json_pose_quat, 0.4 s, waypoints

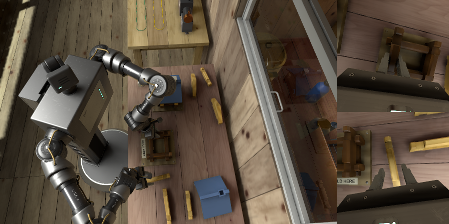R 457 -187 59, 44 27 -86, 52 -85 0, 47. L 416 72 74, 39 15 -91, 36 -93 0, 22. Base. Camera 617 -417 1428, -12 43 -90, 96 29 1
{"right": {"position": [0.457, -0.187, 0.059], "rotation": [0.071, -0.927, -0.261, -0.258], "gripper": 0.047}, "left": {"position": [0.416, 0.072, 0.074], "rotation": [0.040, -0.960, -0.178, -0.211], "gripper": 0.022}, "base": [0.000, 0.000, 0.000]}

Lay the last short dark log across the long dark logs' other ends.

{"right": {"position": [0.471, -0.178, 0.024], "rotation": [0.072, -0.927, -0.261, -0.258]}, "left": {"position": [0.416, 0.072, 0.053], "rotation": [0.038, -0.960, -0.182, -0.210], "gripper": 0.000}}
